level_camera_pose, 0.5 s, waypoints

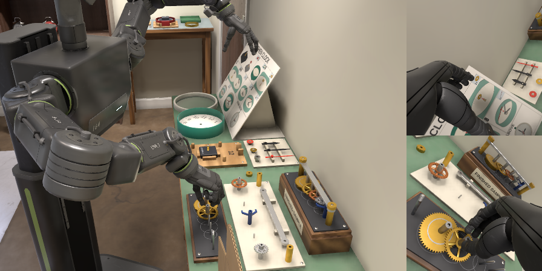R 8 625 791, 0 100 0, 99 0 10, 11, tips 13 27 105, 20 49 105, 5 52 105, -8 34 55, -17 33 49. L 118 381 1277, 0 100 0, -95 0 32, 81, tips 13 10 103, 18 -89 104, 3 -90 105, -11 -90 102, -24 -88 86. Base. Camera 694, 0 48 88, 100 0 0
R502656448500600500599500510011t500500500i500500500m500500500r500500500l500500500 L530595569500600500405500532081t500500500i500500500m500500500r500500500l500500500 B500500500

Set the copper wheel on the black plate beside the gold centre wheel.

R523652477500600500599500510020t500496500i500506500m500504500l500500501
